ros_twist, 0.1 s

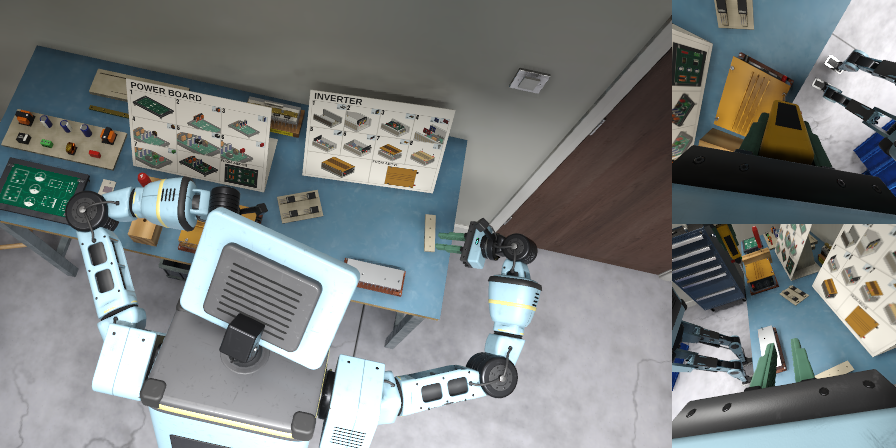R 501 -406 261, 11 81 -57, 99 -12 1, 21. L 406 142 232, 0 2 -100, -97 -23 -1, 42. Base. Camera -60 -144 1738, 35 1 -94, 20 -98 6

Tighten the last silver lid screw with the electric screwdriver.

right_twist: {linear: {x: 0.000, y: 0.000, z: 0.000}, angular: {x: 0.00, y: 0.00, z: 0.00}}
right_gripper: {position: 0.021}
left_twist: {linear: {x: -0.003, y: 0.000, z: 0.034}, angular: {x: 0.00, y: 0.00, z: 0.00}}
left_gripper: {position: 0.032}
cmd_vel: {linear: {x: 0.000, y: 0.000}, angular: {z: 0.00}}
